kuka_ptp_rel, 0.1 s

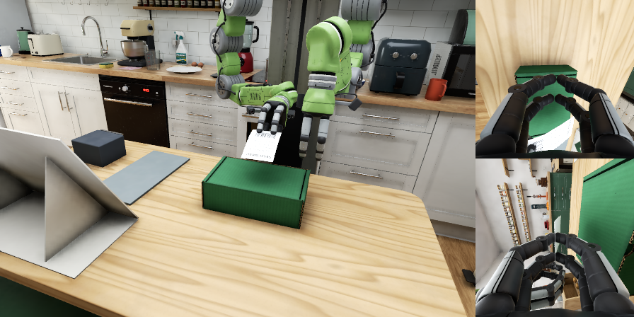R joints -55 -32 31 103 91 67 51, 471 12 1041, 99 2 -16, -16 0 -99, 0, tips 18 -4 145, 18 6 145, -18 5 145, -18 -5 145. L joints -10 -15 70 68 121 143 -46, 517 133 1023, 21 1 -98, 98 3 21, 0, tips 18 10 145, 18 -6 145, -18 -8 145, -18 8 145. Torso joints 779. Base. Camera 1172 165 1309, -86 -28 -44, -32 95 3

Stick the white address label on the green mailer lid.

R: PTP_REL {A1 0.69, A2 0.50, A3 0.57, A4 -1.14, A5 3.80, A6 0.32, A7 -2.57}
R: GRIP(0.6)
L: PTP_REL {A1 -0.58, A2 5.22, A3 -1.02, A4 -6.33, A5 -1.14, A6 1.81, A7 -0.71}
L: SET_thumb({thumb_x 0.0, thumb_y -8.8, thumb_z -5.0})
L: SET_index({index_x 0.0, index_y 12.6, index_z -7.8})
L: SET_middle({middle_x 0.0, middle_y 12.5, middle_z -7.1})
L: SET_ring({ring_x 0.0, ring_y -12.6, ring_z -7.1})
